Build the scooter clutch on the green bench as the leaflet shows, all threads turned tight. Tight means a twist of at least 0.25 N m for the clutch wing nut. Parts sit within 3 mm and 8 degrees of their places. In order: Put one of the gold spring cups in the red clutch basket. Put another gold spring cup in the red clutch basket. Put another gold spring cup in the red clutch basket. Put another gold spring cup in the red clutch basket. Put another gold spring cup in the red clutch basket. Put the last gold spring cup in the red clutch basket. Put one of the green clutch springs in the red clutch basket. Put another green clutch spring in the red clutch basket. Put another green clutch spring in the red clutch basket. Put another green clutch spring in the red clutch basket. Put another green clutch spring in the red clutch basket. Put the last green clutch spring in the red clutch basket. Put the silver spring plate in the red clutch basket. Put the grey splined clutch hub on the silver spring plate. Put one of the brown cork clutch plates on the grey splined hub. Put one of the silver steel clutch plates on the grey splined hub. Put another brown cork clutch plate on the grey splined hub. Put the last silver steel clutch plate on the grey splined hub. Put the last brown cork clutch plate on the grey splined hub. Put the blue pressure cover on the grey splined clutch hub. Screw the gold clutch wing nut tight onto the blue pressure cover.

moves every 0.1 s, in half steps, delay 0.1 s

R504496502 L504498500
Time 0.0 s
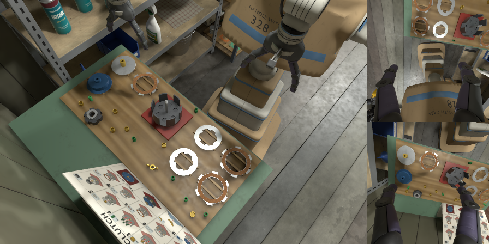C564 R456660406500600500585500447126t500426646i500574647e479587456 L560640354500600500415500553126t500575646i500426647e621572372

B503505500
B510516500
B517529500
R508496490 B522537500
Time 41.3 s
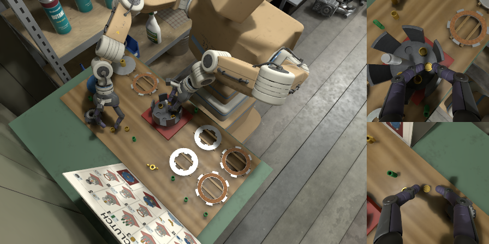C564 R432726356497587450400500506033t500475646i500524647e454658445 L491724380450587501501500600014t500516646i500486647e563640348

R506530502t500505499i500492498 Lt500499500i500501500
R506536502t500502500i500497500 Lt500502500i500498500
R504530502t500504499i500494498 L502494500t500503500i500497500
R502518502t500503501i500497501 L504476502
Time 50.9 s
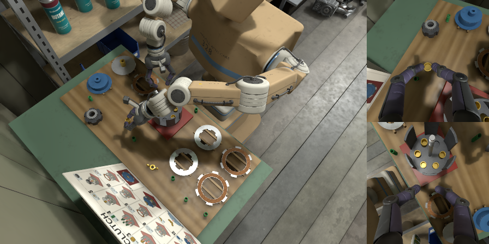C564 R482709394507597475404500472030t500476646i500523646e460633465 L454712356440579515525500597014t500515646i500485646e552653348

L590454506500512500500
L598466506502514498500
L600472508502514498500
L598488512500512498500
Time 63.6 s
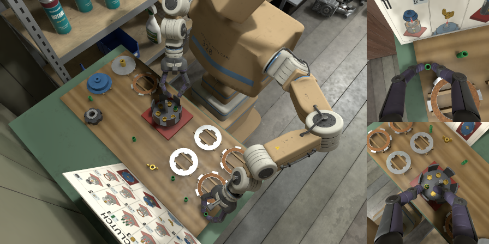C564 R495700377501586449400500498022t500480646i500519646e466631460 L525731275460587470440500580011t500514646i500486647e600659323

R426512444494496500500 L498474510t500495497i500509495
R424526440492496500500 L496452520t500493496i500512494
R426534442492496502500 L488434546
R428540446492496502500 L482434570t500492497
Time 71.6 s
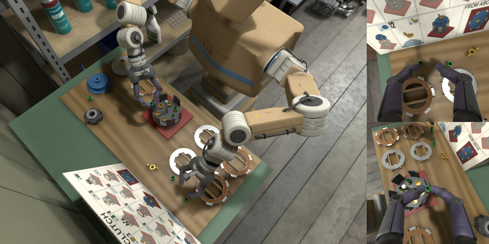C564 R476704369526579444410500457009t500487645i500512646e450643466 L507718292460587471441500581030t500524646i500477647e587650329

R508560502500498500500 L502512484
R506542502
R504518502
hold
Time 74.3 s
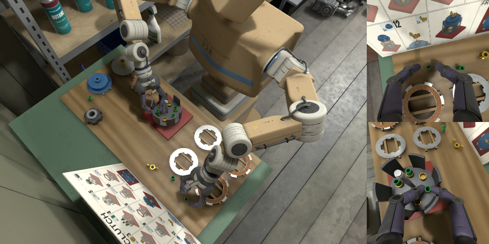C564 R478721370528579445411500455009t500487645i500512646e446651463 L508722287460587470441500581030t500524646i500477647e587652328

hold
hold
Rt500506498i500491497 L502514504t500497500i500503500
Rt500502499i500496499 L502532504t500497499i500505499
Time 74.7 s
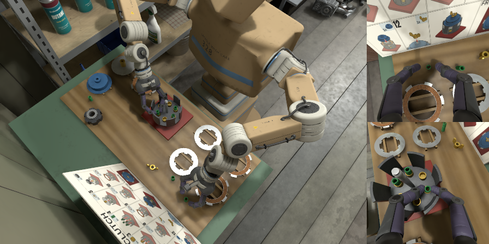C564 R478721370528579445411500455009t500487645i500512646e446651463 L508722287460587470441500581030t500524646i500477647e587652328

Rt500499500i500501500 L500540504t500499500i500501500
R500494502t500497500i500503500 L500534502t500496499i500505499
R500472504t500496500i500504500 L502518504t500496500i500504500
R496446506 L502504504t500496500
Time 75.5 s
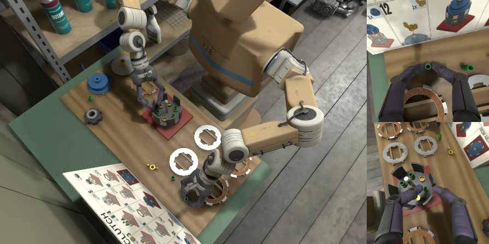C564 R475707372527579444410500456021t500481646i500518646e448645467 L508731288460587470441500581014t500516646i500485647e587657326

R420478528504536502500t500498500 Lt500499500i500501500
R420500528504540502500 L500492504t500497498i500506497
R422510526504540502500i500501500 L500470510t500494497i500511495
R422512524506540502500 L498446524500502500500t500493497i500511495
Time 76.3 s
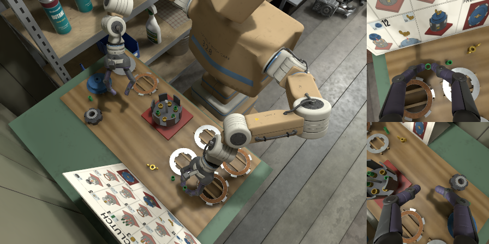C564 R442704381497582443400501506031t500476646i500523646e446643478 L506719298458587472445500584009t500514646i500488646e589648329

R424518522504540500500 L490470610500520498500
R428522522504540500500e502504484 L490474610502520498500
R430528522506540500500 L488474612502522500500
R434532520504540500500 L490472610502522500500
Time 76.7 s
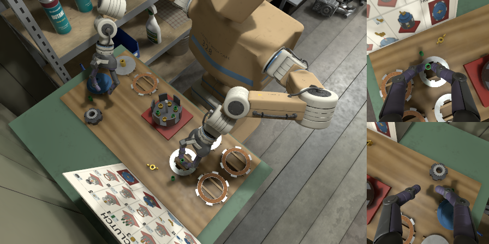C564 R425709386482584449406501535031t500476646i500523646e445644477 L504712320455587478458501591009t500514646i500488646e590643333

R436540518504540500500 L490472610502522500500
R442542518504538498500 L488474610500522500500e478472530
R454538514502530498500 L488474608500522500500e474472534
R466530512502524500500 L490474610502522498500e472474534
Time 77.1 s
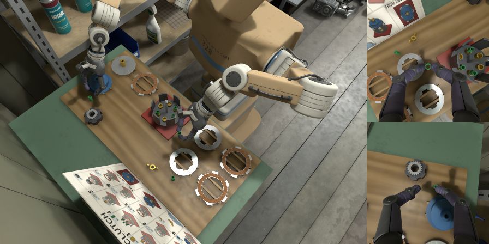C564 R411718390470586459420501560031t500476646i500523646e444648472 L501707343452586486473501596009t500514646i500488646e587637338

R484518506502514502500 L490474610502522500500
R496504502 L488478606502522500500
L482490600502520500500
R502496502500500500500 L478512588500516500500
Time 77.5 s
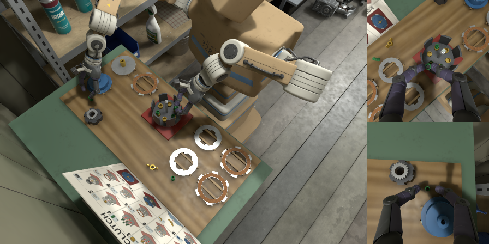C564 R406722392466587464427500569031t500476646i500523646e444650469 L498702367451587494488501599009t500514646i500488646e581631346

L474540560500510500500
L472560534
L480560512502502500500
L492546504
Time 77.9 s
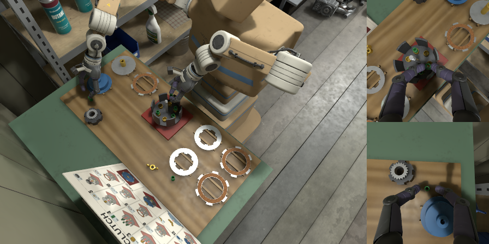C564 R406722392466587464427500569031t500476646i500523646e444650469 L492710380451587497496501600009t500514646i500488646e569633351

R504496500 L500526500
L502510500
hold
hold
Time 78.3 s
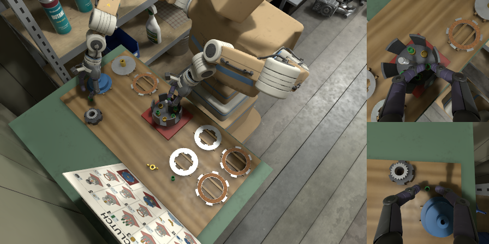C564 R406722392466587464427500569031t500476646i500523646e444650469 L491717381451587498497500600009t500514646i500488646e565637350

hold
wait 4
L504498498e502498500
hold
hold
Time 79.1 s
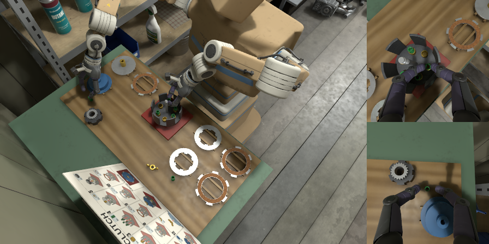C564 R406722392466587464427500569031t500476646i500523646e444650469 L491717381451587498496500600009t500514646i500488646e566636350

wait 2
L502500500
L504504498
L504508500
L502510500
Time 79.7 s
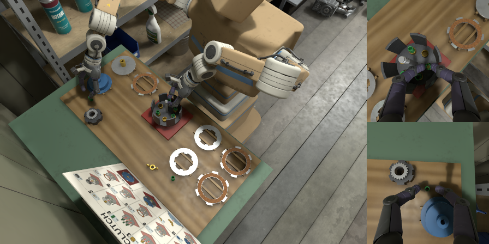C564 R406722392466587464427500569031t500476646i500523646e444650469 L491718380451587498496500600009t500514646i500488646e566636350

L502510502
L504510500
L504508500
L502508500
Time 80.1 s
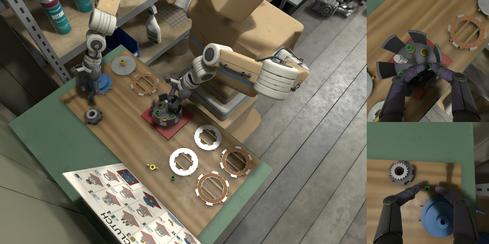C564 R406722392466587464427500569031t500476646i500523646e444650469 L491720380451587498497500600009t500514646i500488646e564638350

hold
hold
hold
R504514500i500499500 Lt500495498i500506498
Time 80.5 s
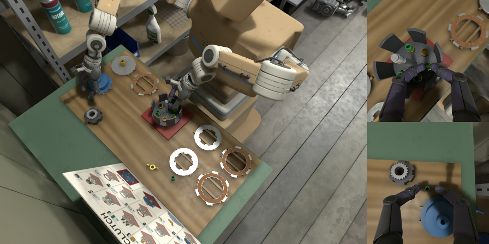C564 R406722392466587464427500569031t500476646i500523646e444650469 L491722380451587498497500600009t500514646i500488646e564638350

R504530500t500504499i500494498 Lt500499500i500501500
R502538500t500503500i500497500 Lt500502500i500499500
R502532500t500502500i500496500 L504492500t500504500i500497500
R504518500t500502501i500498501 L506472500t500504500i500496500
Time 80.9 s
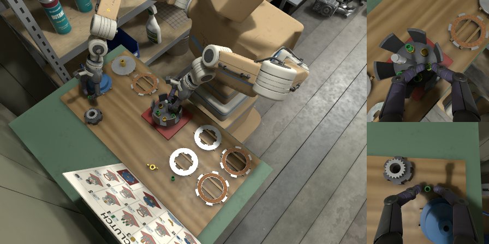C564 R406729391466587464427500569024t500479645i500520646e443653469 L491721380451587498496500600012t500515646i500486646e564638350

R504506500t500503501i500497501 L508448498
Rt500504500i500496500 L514424494t500502500i500497500
Rt500505500i500495500 L522412486t500505500i500494500
Rt500505500i500495500 L522424456500496500500t500505500i500494500
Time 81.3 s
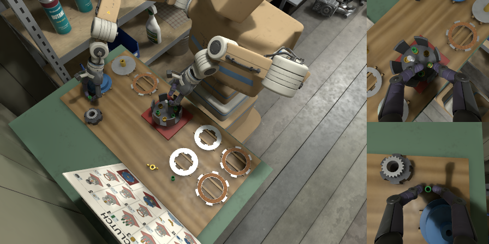C564 R406731391466587464427500569018t500482646i500517647e442654468 L493710379450587498497500600020t500519646i500483646e569634350

Rt500505500i500495500 L518444424500492500500t500504500
Rt500505500i500495500 L512482404500492500500e540510468
R504492500t500502499i500496498 L506508394500490500500
R510472500t500505497i500492496 L502518388500488500500i500499500
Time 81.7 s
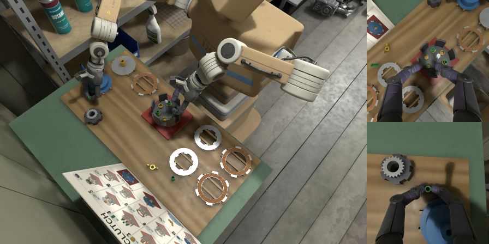C564 R406731391466587464427500569010t500487647i500514647e442654468 L496701363451587496492500600030t500524646i500477646e580632346

R520448500t500507496i500488494 L500522388498488500500
R546432496500498500500i500489496 L502522388498488500500
R574432492500496500500 L502522392498490502500
R594442490500494500500 L502528392498490502500
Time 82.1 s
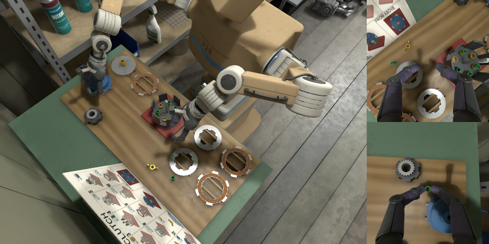C564 R413720390466587463426500568009t500487645i500512646e444649469 L495706339451587492483500599031t500524646i500477646e584638338

R600458490500494500500i500489496 L502536396498488500500
R604466490500492500500 L502544396500488500500
R604470490500492500500 L502548406500488502500
R606470490500492498500 L504546424498490502500
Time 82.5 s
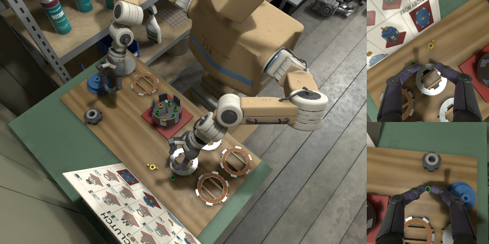C564 R434712388467586461423500564009t500487645i500512646e450641469 L496715316452587489476499597031t500524646i500476646e585646332

R608468490502492498500e544468474 L504538446498492500500
R606468490502494498500e548468472 L502520474498496500500
R606468490500494500500e550472472 L502508492
R604470490500492500500e550476472
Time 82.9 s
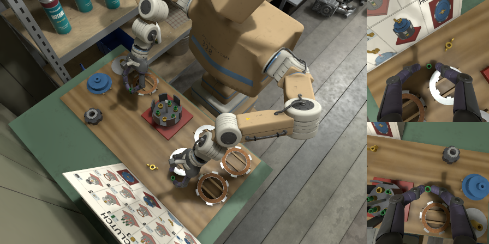C564 R456706385470586460420500560009t500487645i500512646e459634464 L496722306453587486472500596031t500524646i500476646e583651329

R604474490500492498500e552478472 L500496504
R596488488500492498500
R582510484500494500500
R550540484500496500500
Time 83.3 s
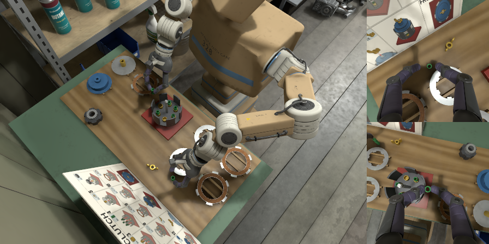C564 R477702382472586458417500556009t500487645i500512646e470629459 L496722306452587486472500596031t500524646i500476646e583652329

R518562484500498498500
R500560490
R496548494
R498526500
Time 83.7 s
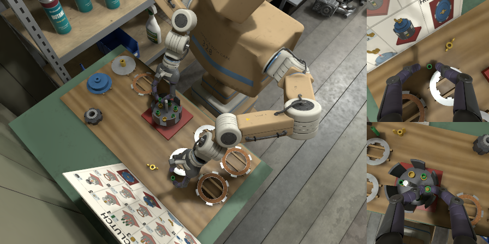C564 R482714379473587458416500555009t500487645i500512646e472634450 L496722306453587486472500596031t500524646i500476646e583652329

hold
hold
R498498502
hold
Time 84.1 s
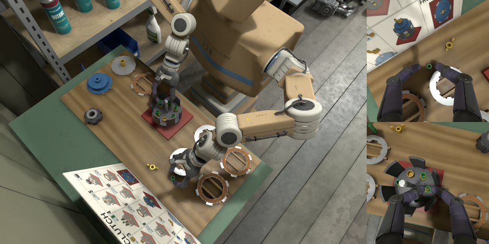C564 R481716379473587458416500555009t500487645i500512646e471636449 L496722306452587486472500596031t500524646i500476646e583652329

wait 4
L500496504
R500498504 L498496506
hold
hold
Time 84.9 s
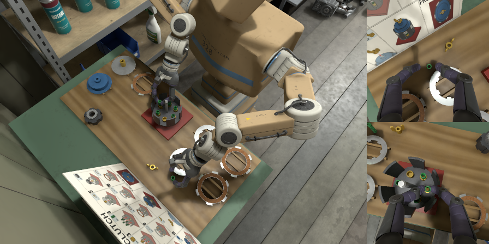C564 R481717379473587458416500555009t500487645i500512646e471636449 L496722306452587486472500596031t500524646i500476646e583652329

R500496504
hold
R500498504
R500502502
R500504502
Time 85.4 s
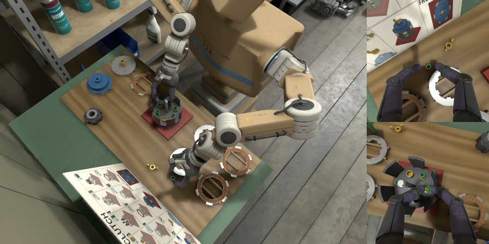C564 R481717379473587458416500555009t500487645i500512646e471636449 L496722306452587486472500596031t500524646i500476646e583652329

R502508504
R502510504
R500510502
R500508502
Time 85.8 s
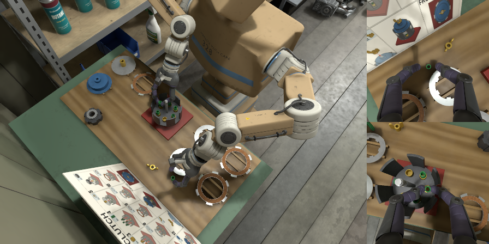C564 R481719379473587458416500555009t500487645i500512646e471637448 L496722306452587486472500596031t500524646i500476646e583652329

R500508504
R500508504
hold
hold
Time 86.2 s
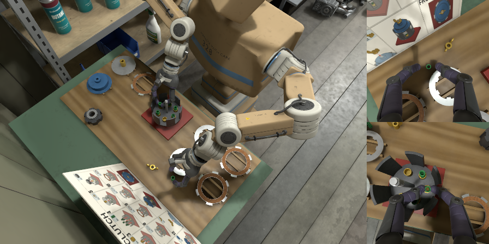C564 R481721379473587458416500555009t500487645i500512646e470638447 L496722306452587486472500596031t500524646i500476646e583652329

hold
Rt500504499i500492497 L500514504t500499500i500501500
Rt500501500i500498500 L500532504t500496499i500506499
Rt500498500i500502500 L500538502t500497500i500503500
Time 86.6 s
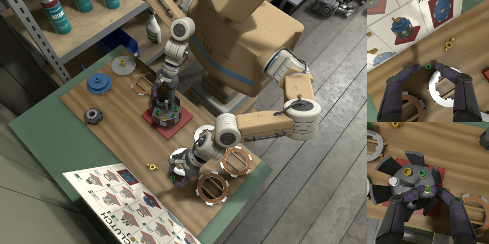C564 R481721379473587458416500555009t500486646i500512646e470638447 L496725306452587486472500596030t500523646i500477646e583652329

R500494502t500497500i500504500 L500534504t500497499i500504499
R502474506t500496499i500505499 L500520506t500497501i500503501
R504448510 Lt500496501i500504501
R502422520t500498500i500503500 Li500504501
